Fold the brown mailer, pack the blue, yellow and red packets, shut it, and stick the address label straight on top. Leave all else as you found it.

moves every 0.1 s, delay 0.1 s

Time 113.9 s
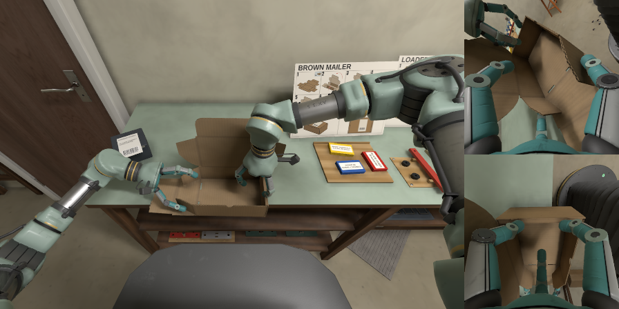C548 R522629330501600499446500416064t500460646i535520646m465520646e584542316 L467634332592540497477546414120t500576647i549471647m438464647e389611268 E500549

Rt500496501 L518500499t500491501i496502500m505503501
L522499499t500488501i494503500m509505502
L527499499t500489501i494504500m511506502
L530497498t500492500i494503499m511505501
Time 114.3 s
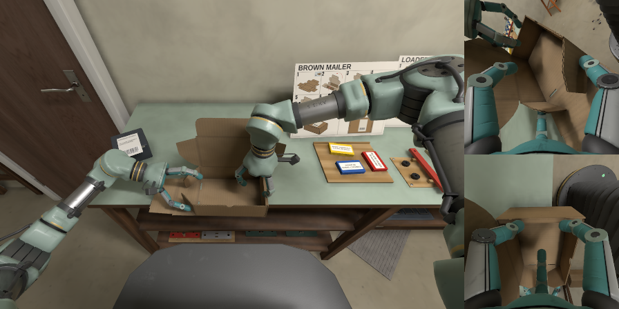C548 R522629330501600499446500416064t500460646i535520646m465520646e584542316 L471635332591541497477546414112t500571647i544475647m439465647e391612269 E500549

L533496498t500492501i499501500m509504501
R502508499501500502500t500499501i498504501 L532496497t500490500m511505500
Rt500502500i499496499 L524497498i503498501e514508505
Rt500503499i500494498 L516497497t500494500i492504499m506503500e511507504
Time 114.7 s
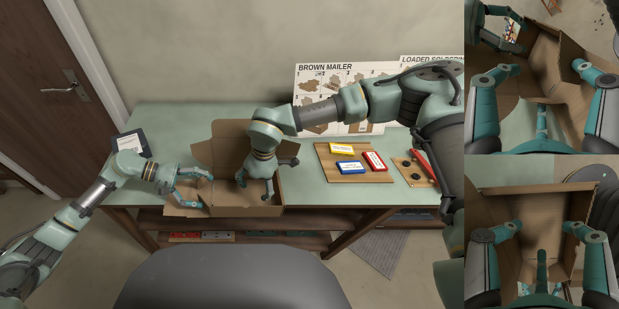C548 R522632329500600499446500416069t500456647i535526648m465520646e584544315 L480634331591540497477546414095t500561647i540477647m449471648e395615270 E500549

Rt500503499 L502498497t500494500i490506499m505503500
L488498499t500494499i490506498m506503499
L478498500t500494499i503498500m506504499
L471498501t500493499i503498500m507504499
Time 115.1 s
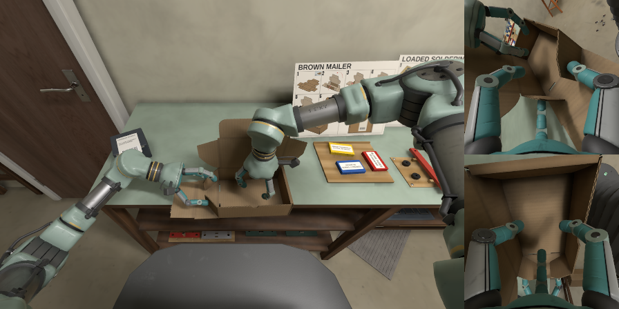C548 R522631329500600500446500416065t500459647i535520646m465520646e585544315 L482634331592540497477546414079t500554647i532481646m455474647e396616270 E500549

L466497501t500499500i512493501m499500500
L463496500t500498500i507496500m499500500
L460496500i505497500m499499500
L460495500
